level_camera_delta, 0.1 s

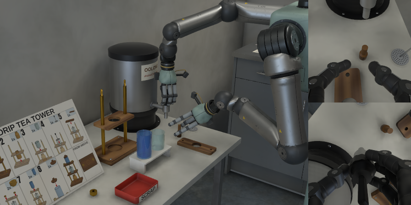R 63 683 1730, -1 100 0, 30 0 -96, 36, tips 0 -24 144, 23 17 145, 0 30 147, -23 18 145. L 152 748 1628, -54 66 52, 69 1 72, 27, tips 0 23 145, 23 -103 129, 0 -21 147, -23 -96 135. Base. Camera 1594, 1 37 93, 100 -1 0

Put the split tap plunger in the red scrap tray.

R502500500500555500485t500519493i500496499m500481495r500495498 L500500500t500500500i500500500m500500500r500496496 B500500500
